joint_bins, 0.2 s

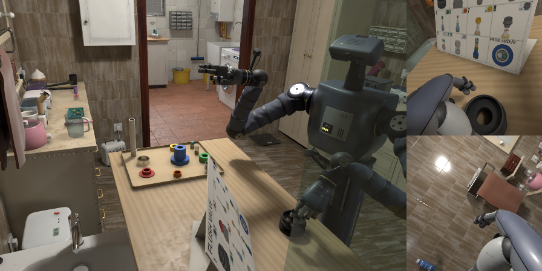R joints 51 29 -11 134 -1 -88 121, 552 -262 479, 90 40 15, 40 -91 2, 96, tips 15 -12 123, 24 105 124, 6 106 125, -10 40 66, -21 39 60. L joints 38 44 -47 131 28 -90 84, 482 136 70, 10 -32 -94, -96 -29 0, 92, tips 15 7 124, 24 -100 125, 6 -100 125, -10 -40 66, -22 -39 60. Torso joints 672. Base. Camera 1275 635 727, -55 -73 -40, -81 59 4

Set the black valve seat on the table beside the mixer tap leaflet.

128 128 128 128 128 128 128 255 128 128 128 128 128 128 128 128 128 128 128 128 128 128 128 123 126 124 124 121 133 128 213 128 121 128 128 135 128 128 134 128 128 128 128 128 128 128 128 128 128 128
